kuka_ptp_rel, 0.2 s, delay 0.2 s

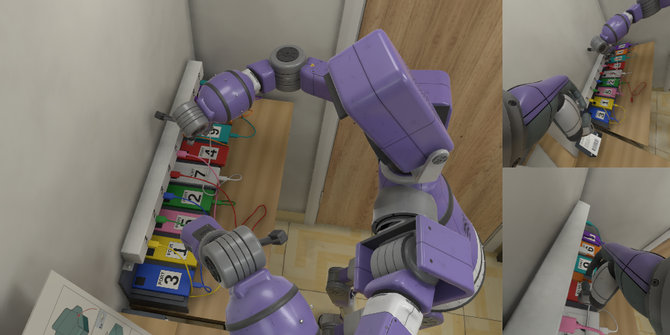R joints 99 31 -87 80 58 -111 149, 562 -231 1005, 18 3 -98, -18 -98 -6, 7, tips 18 31 106, 18 62 108, 6 44 74, -10 41 66. L joints 139 74 -85 115 113 -80 2, 391 233 1265, 0 0 -100, -71 70 0, 5, tips 17 -32 106, 18 -62 108, 6 -43 74, -10 -41 66. Torso joints 490. Base. Camera 256 595 2078, 10 -57 -82, -98 -17 0

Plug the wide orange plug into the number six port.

R: PTP_REL {A1 3.29, A2 0.80, A3 -3.52, A4 3.60, A5 3.30, A6 0.26, A7 1.07}
R: GRIP(5.3)
L: PTP_REL {A1 0.19, A2 0.02, A3 0.14, A4 -0.04, A5 0.10, A6 -0.16, A7 0.01}
SET_torso({t1 -0.8})
